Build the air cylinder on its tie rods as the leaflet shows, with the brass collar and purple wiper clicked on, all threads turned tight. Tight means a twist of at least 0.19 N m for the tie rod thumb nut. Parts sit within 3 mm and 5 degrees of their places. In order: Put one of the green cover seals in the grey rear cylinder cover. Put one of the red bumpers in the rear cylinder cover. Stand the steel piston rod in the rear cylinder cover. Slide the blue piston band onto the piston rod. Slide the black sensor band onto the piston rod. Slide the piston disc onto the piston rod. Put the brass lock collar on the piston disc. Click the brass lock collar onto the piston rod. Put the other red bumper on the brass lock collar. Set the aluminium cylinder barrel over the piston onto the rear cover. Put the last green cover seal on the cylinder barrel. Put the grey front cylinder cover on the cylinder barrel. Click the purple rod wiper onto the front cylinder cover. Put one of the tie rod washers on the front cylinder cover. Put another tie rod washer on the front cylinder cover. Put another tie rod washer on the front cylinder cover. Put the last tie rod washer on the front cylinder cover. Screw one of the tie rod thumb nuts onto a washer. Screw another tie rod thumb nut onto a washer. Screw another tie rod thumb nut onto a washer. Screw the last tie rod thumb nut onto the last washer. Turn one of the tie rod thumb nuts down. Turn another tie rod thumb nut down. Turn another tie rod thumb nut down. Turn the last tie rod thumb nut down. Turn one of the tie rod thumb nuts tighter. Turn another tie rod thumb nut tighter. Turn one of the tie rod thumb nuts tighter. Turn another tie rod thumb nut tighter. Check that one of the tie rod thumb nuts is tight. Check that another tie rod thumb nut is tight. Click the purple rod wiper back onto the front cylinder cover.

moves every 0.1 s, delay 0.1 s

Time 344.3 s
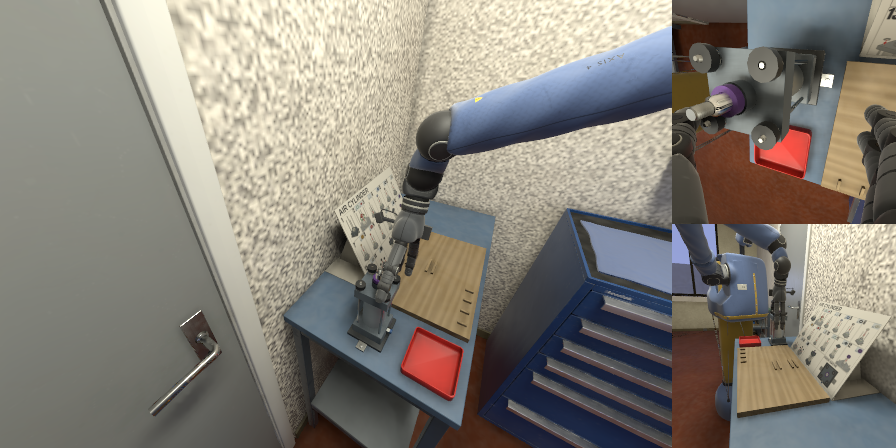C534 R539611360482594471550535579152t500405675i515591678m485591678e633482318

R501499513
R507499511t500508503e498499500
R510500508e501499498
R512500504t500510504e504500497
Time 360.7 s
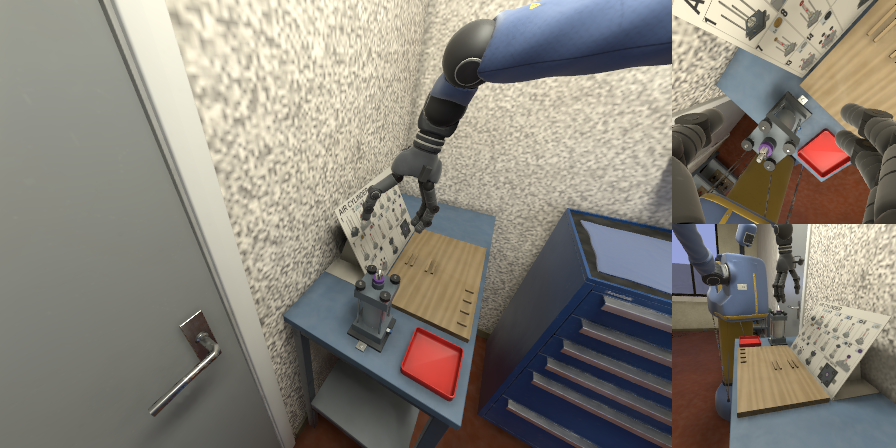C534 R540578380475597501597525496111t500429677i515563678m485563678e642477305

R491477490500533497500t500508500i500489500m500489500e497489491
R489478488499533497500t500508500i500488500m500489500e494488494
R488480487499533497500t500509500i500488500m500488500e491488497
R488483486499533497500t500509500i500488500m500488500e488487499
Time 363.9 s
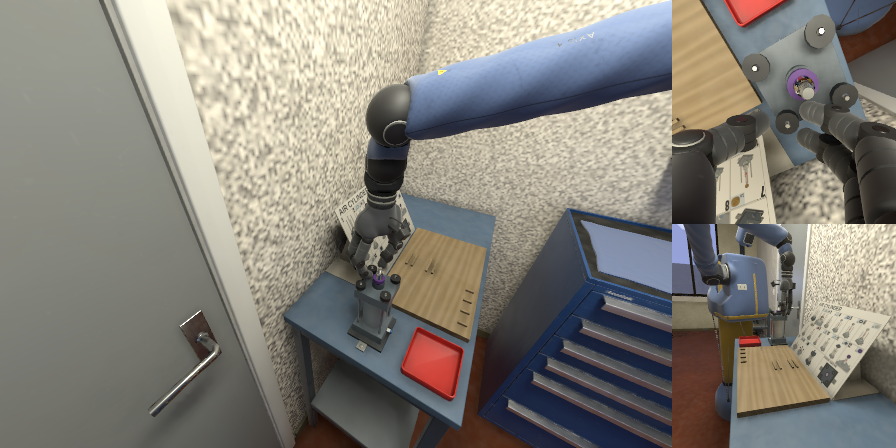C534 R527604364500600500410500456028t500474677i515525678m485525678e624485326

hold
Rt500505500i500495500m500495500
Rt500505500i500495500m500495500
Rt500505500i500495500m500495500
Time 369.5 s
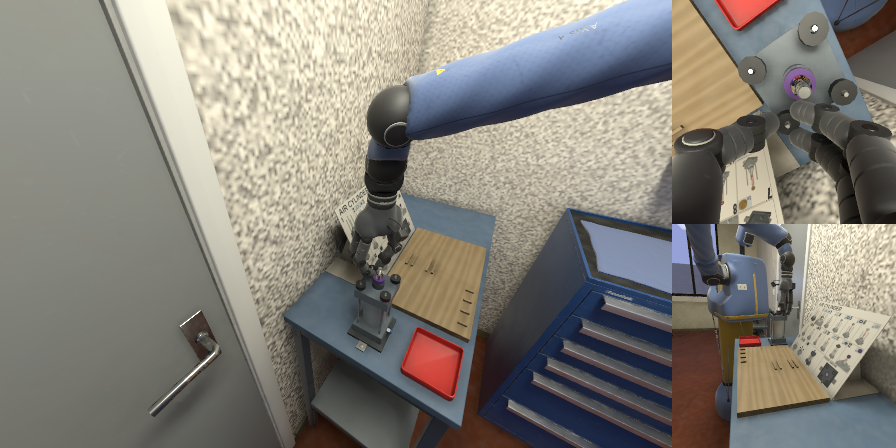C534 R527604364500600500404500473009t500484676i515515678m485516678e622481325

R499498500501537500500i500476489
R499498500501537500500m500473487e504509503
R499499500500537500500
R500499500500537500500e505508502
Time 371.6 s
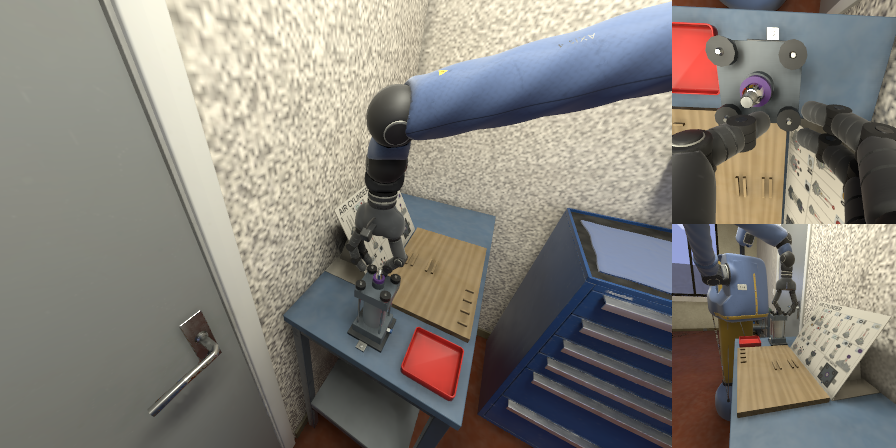C534 R528603364500600500417500555028t500474676i515526678m485524678e624485326

R498482497500484500500e500487491
R496490495500473500500e497489494
R494496494500466500500e496493497
R494498494500465500500e496494498
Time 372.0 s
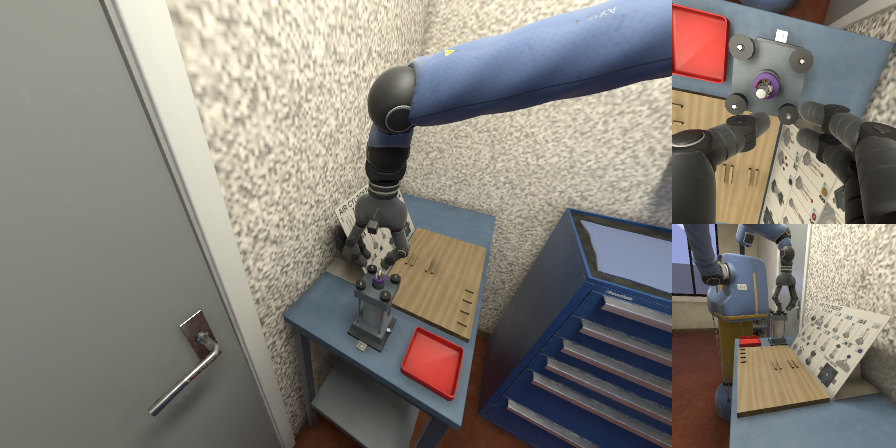C534 R527598363500600500404500529028t500474676i515525678m485524678e623480323

R494498494500465499500
R494498493500465499500
R494499493500465500500
R494499493500466500500e498495497
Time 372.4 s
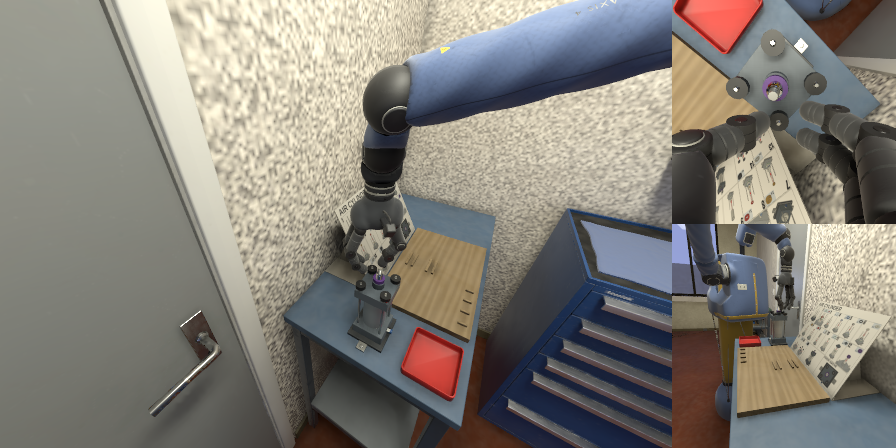C534 R525597360500600500403500477028t500474676i515525678m485524678e621477322

R494499493500466500500e496493496
R494499493500465500500e495493497
R494499493500465500500e496495498
R494499493500465499500e496496499
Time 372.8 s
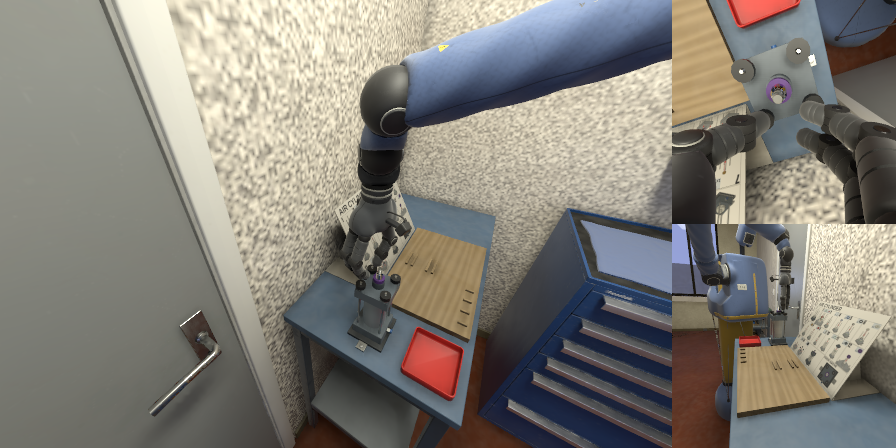C534 R523597358500600500422500437028t500474676i515525678m485524678e619474321

R494500493500465500500e496496498
R494499494500466500500
R495499494500466500500
R494500493500465499500
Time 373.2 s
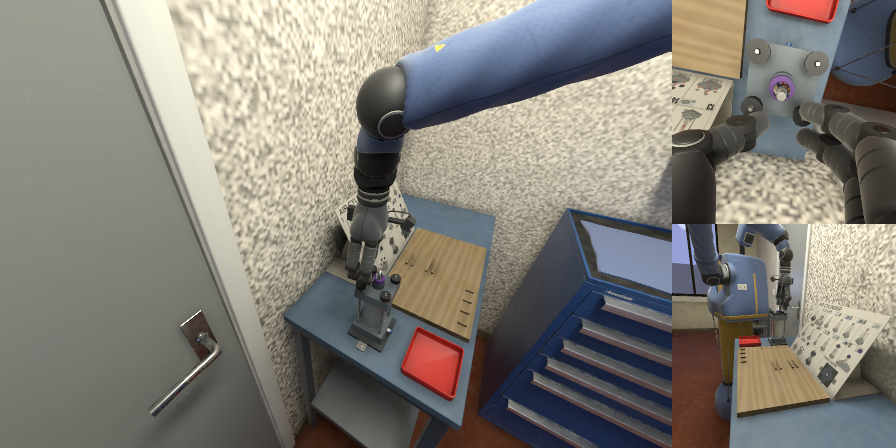C534 R521597355500600500469500405028t500474676i515525678m485524678e617471320

R494501493500465499500e494495498
R494501493499465500500e495494497
R495502493499465500500e496496498
R495502495500467500500e497497500
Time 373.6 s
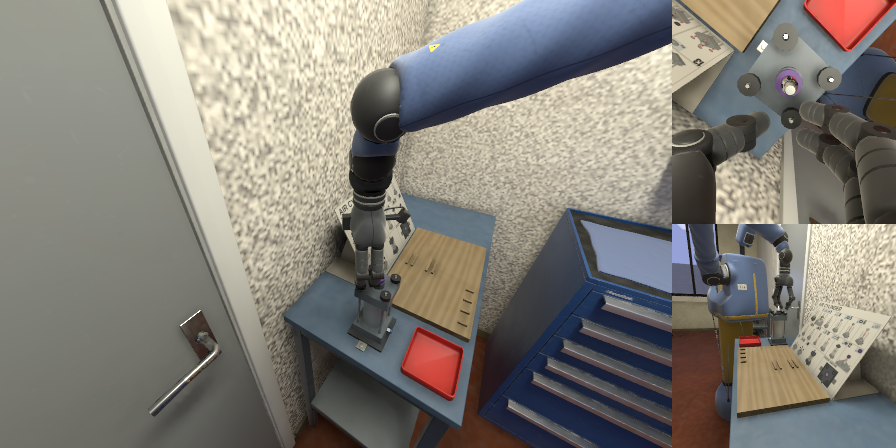C534 R519598353500600500514500401028t500474676i515525678m485524678e614468319

R496502497500479500500
R498500498500492500500
hold
hold
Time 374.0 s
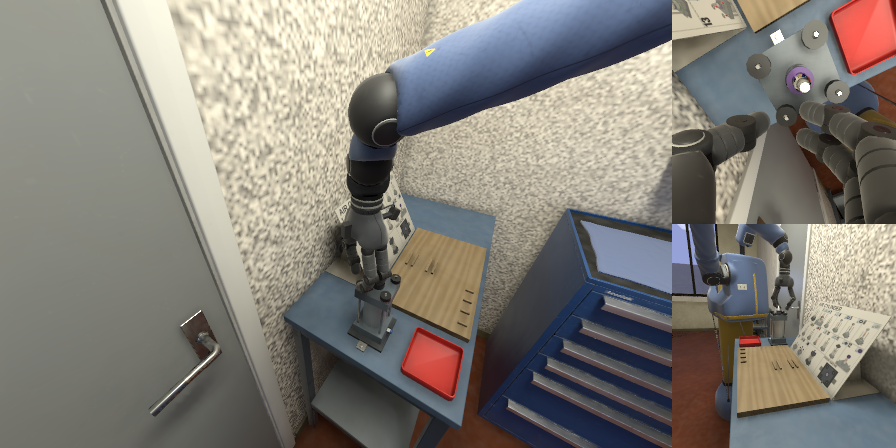C534 R518599352500600500545500411028t500474676i515525678m485524678e613468319

R499504499
R498509500
R498511500
R499509500
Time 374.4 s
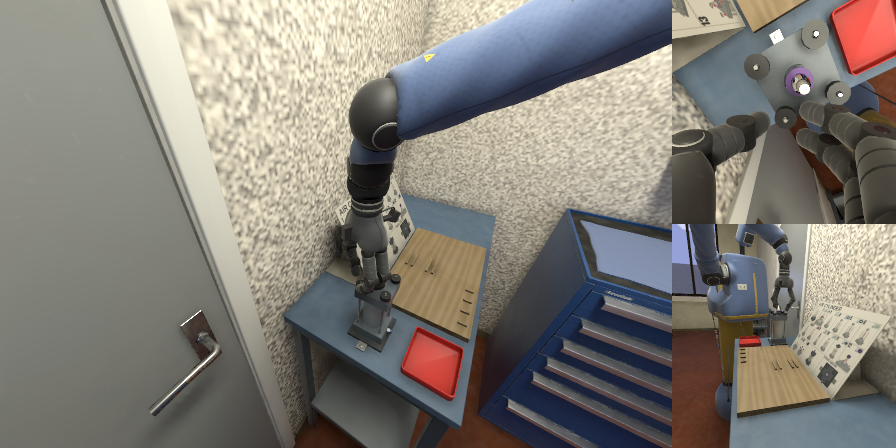C534 R518601352500600500545500411028t500474676i515525678m485524678e613469320

hold
R499501498
hold
Rt500505500i500496500m500496500
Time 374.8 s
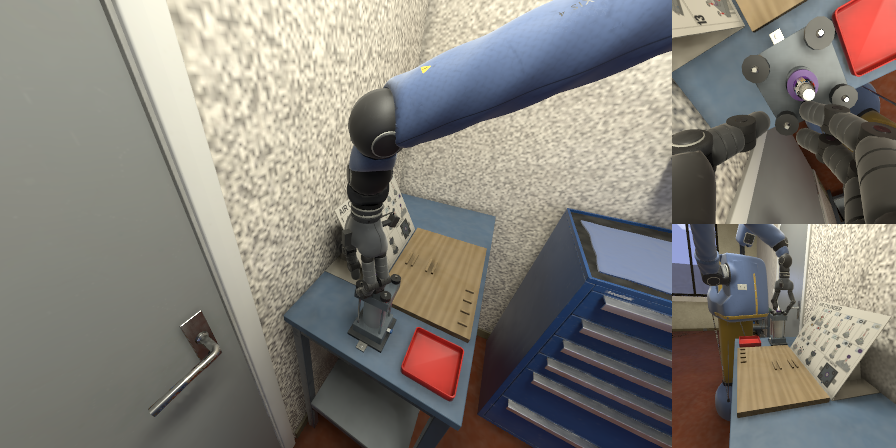C534 R518604352500600500545500410028t500474676i515525678m485524678e612470322

hold
Rt500505500i500496500m500496500
Rt500505500i500496500m500496500
Rt500502500i500496500m500496500
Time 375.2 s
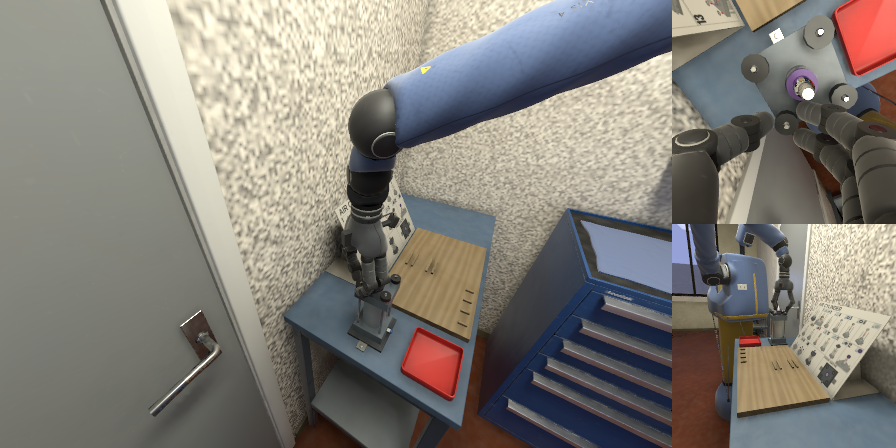C534 R518604352500600500545500410020t500479676i515521678m485521678e612470322

Rt500499500i500496500m500501500
Ri500496500m500501500
Ri500495500
Rt500513495i500493497m500491497
Rt500521491i500487494m500484494
R498499499500508500500t500516494i500490495m500488496
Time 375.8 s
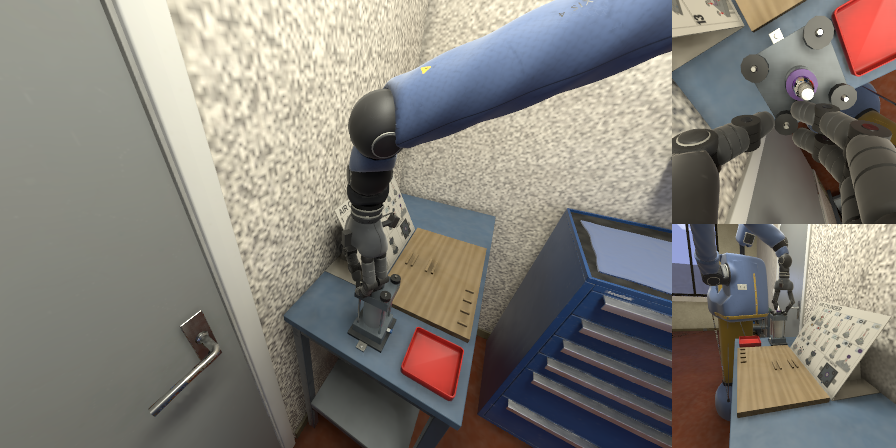C534 R518604352500600500545500410015t500480676i515516678m485519678e612470322

R498498499500522500500t500518493i500489496m500486495e503504502
R497498499500532500500t500520491i500487495m500483494
R496498499501535500500t500523489i500485494m500479492
R496499499501536500500t500525487i500484492m500476490e504507504
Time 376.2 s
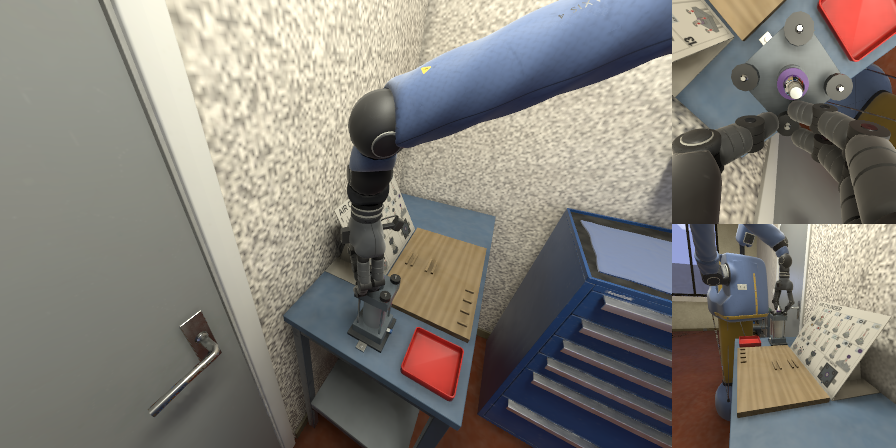C534 R518604352500600500513500401009t500484675i515512676m485519678e613472323

R496499500500536501500t500527485i500482491m500474488e504506502
R496499500500536501500t500528485i500481491m500473488
R496499500500537500500m500472487
R496499501500529500500
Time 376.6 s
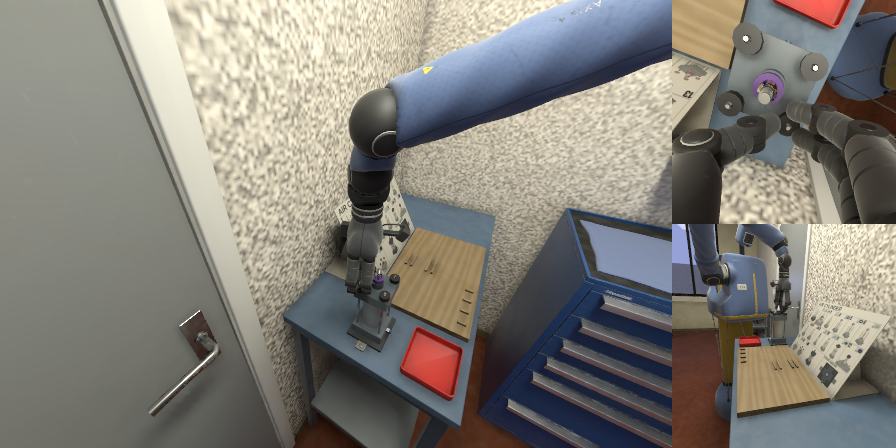C534 R519604352500600500463500407007t500485674i515511676m485519678e614474324

R495500501500515501500
hold
Ri500482491m500474489
hold
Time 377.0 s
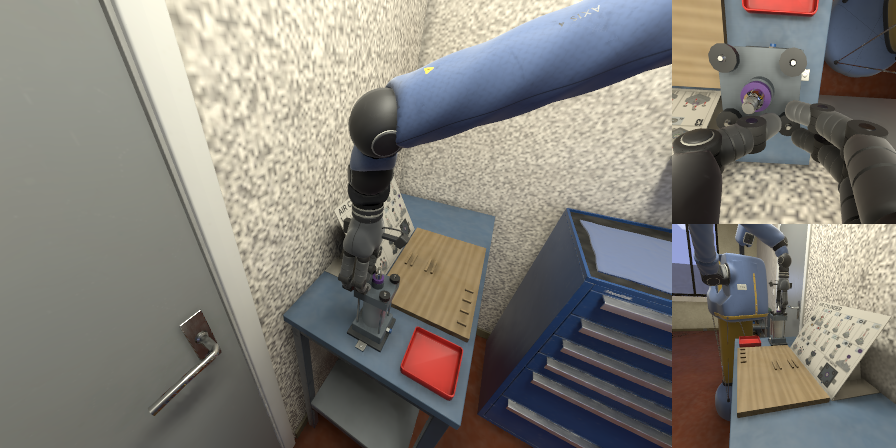C534 R519604352501600500446500416007t500486674i515510676m485519678e615475325

Rt500514494i500491496m500486495
Rt500499500i500499500m500499500
Rt500499500i500501500m500501500
Rt500498500i500503500m500502500
Rt500498500i500503500m500503500
Rt500495500i500508500m500505499
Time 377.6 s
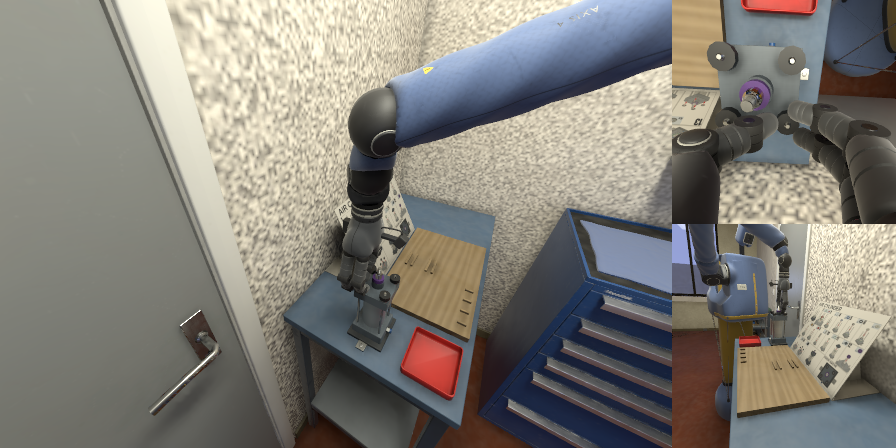C534 R519604352500600500445500416012t500482675i515513676m485521678e615476325

Rt500492501i500511501m500503499
R497499501t500493502i500511502m500501500
Rt500497502i500509502
Rt500499501i500504502
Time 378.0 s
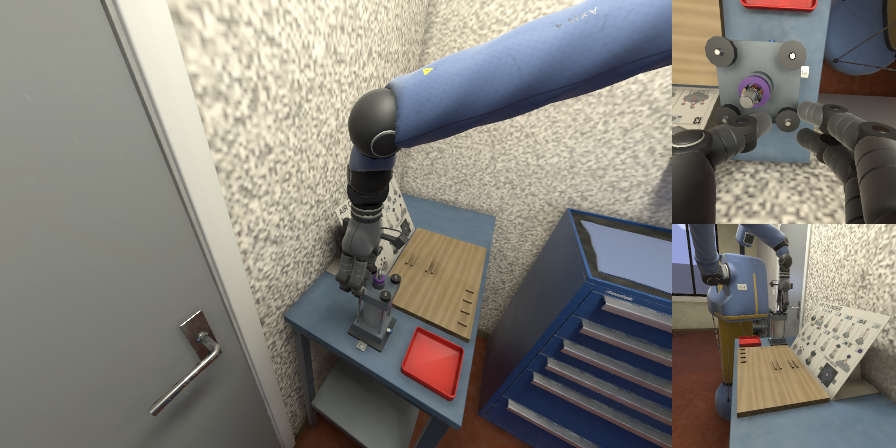C534 R518604352500600500445500416027t500475676i515524677m485524678e615476325

R500492499500499500500i500499500
R500480499500497500500i500497500
R505474500500490499500e506484484
R513475502500478499500e510483480
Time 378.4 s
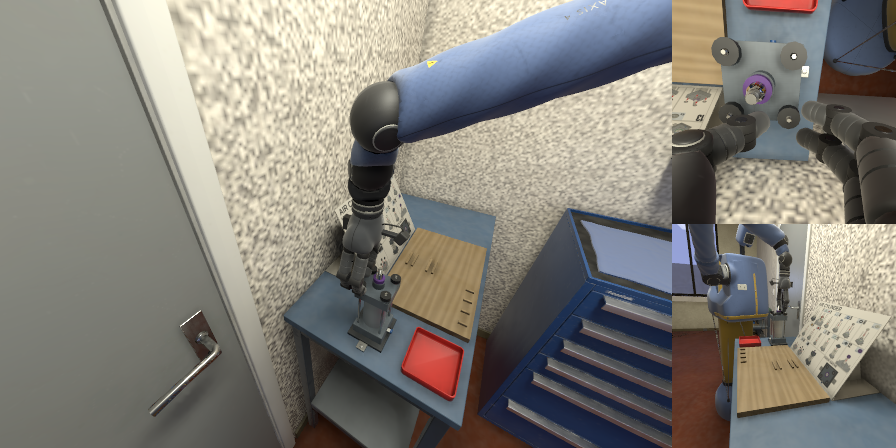C534 R519600352499600500447500415029t500474677i515526678m485524678e616474322

R519479504500469499500e516487479
R523482504500466500500e519490479
R525486505500466500500e518492480
R526491505500466499500e518494482
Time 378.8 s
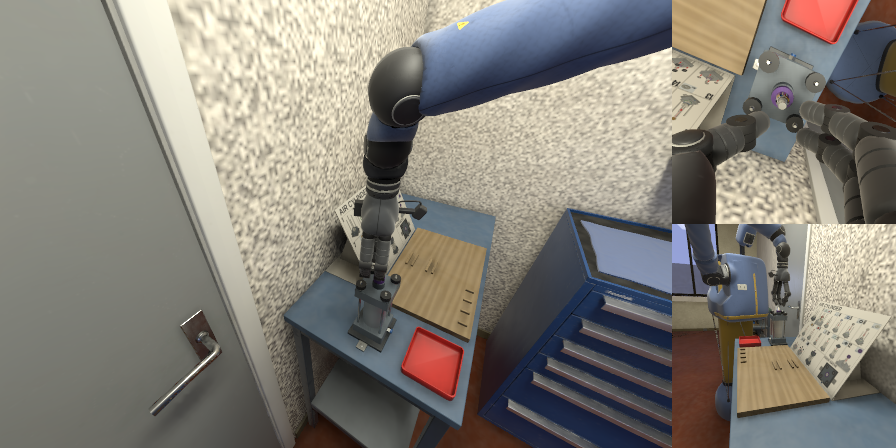C534 R528591354499600500490500401028t500474677i515525678m485524678e624467311

R524499505500466499500e515499487
R521510504500466499500e513504494
R514519502500467499500e509508501
R507523501500469499500e504510507
